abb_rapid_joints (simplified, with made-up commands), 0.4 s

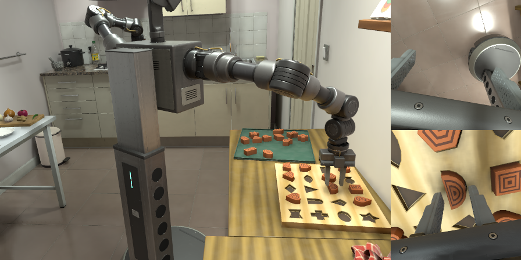R joints 86 107 -115 86 -61 3 -141, 165 -738 836, 0 0 -100, 51 -86 0, 37. L joints -11 123 7 118 -68 25 129, 371 516 1097, 0 0 -100, 0 -100 0, 110. Torso joints 755. Base. Camera -939 -1059 1433, 71 62 -34, 65 -76 -5
T_ROB_R: MoveAbsJ [86.1,106.7,-115.2,86.4,-61.3,2.9,-140.6], v10, fine, tool0;
T_ROB_R: g_MoveTo 36.8;
T_ROB_L: MoveAbsJ [-11.3,123.1,7.0,118.3,-68.1,25.3,128.7], v10, fine, tool0;
T_ROB_L: g_MoveTo 110.0;
Set_torso [755.0];
Set_base [0.0,0.0,0.0];

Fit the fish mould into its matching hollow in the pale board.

T_ROB_R: MoveAbsJ [89.5,106.5,-109.8,94.1,-69.7,-1.2,-129.1], v150, fine, tool0;
T_ROB_R: g_MoveTo 45.8;
T_ROB_L: MoveAbsJ [-11.5,123.1,7.0,118.3,-67.9,25.1,128.7], v10, fine, tool0;
Set_torso [756.1];
